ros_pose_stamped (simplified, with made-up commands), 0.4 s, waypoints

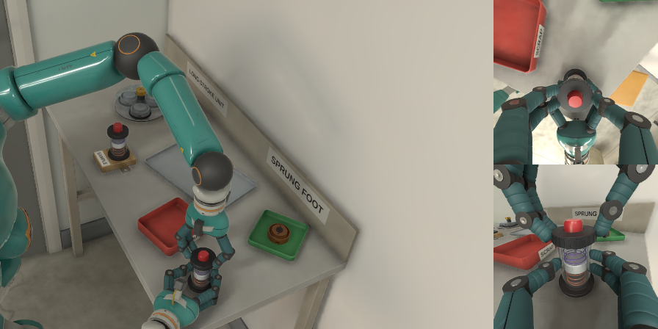R 516 -18 36, 54 83 -14, 84 -54 0, 39, tips 0 -29 145, 12 27 146, -12 27 146. L 518 -16 92, 0 1 -100, 80 -60 0, 45, tips 0 31 145, 12 -31 146, -12 -30 146. Base. Camera 380 -722 942, 21 74 -63, 98 -17 13
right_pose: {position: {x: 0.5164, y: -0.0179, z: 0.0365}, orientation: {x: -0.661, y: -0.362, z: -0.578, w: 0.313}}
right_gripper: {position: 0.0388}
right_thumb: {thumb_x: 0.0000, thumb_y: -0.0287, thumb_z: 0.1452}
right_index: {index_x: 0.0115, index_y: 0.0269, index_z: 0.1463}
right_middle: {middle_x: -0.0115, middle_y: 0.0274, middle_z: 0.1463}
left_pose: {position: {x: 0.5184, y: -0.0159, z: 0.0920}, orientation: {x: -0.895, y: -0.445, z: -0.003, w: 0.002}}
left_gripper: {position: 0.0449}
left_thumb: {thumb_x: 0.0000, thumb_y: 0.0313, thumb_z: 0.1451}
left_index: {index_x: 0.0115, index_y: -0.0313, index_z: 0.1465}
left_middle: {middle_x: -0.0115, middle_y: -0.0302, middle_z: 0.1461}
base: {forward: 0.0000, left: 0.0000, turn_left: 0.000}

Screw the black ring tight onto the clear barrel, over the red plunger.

right_pose: {position: {x: 0.5165, y: -0.0176, z: 0.0364}, orientation: {x: -0.658, y: -0.368, z: -0.578, w: 0.312}}
right_gripper: {position: 0.0245}
right_thumb: {thumb_x: 0.0000, thumb_y: -0.0196, thumb_z: 0.1430}
right_index: {index_x: 0.0115, index_y: 0.0203, index_z: 0.1448}
right_middle: {middle_x: -0.0115, middle_y: 0.0209, middle_z: 0.1451}
left_pose: {position: {x: 0.5179, y: -0.0175, z: 0.0899}, orientation: {x: -0.995, y: -0.102, z: -0.004, w: 0.003}}
left_gripper: {position: 0.0306}
left_thumb: {thumb_x: 0.0000, thumb_y: 0.0183, thumb_z: 0.1415}
left_index: {index_x: 0.0115, index_y: -0.0207, index_z: 0.1437}
left_middle: {middle_x: -0.0115, middle_y: -0.0211, middle_z: 0.1444}
base: {forward: -0.0005, left: 0.0002, turn_left: 0.000}
